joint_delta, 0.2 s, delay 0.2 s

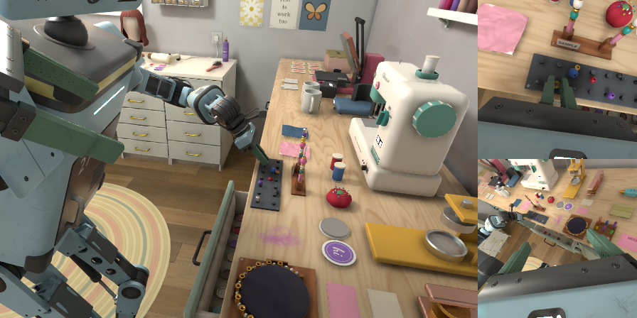R joints 36 81 59 136 -55 94 35, 268 -319 410, 62 48 -62, 49 -86 -17, 110. L joints 61 56 -51 123 -145 71 49, 520 251 33, 63 -11 -77, -18 -98 0, 13. Torso joints 441. Base. Camera 406 -601 529, 3 86 -50, 100 -1 4

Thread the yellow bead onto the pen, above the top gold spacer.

L574456513493560573465496 B500500500
